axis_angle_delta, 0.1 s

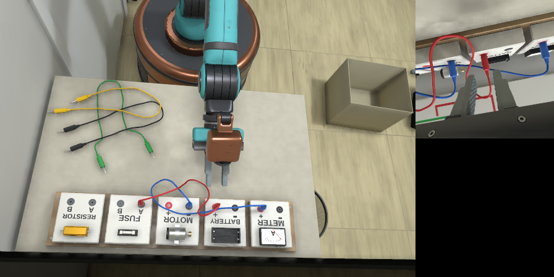R 784 325 89, 81 36 -47, -41 91 -1, 25. Camera 983 293 789, -38 -3 -92, -37 92 12

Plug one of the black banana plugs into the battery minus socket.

position: -3.0 -4.4 3.0; rotation: -0.90 -0.29 0.32 9.6
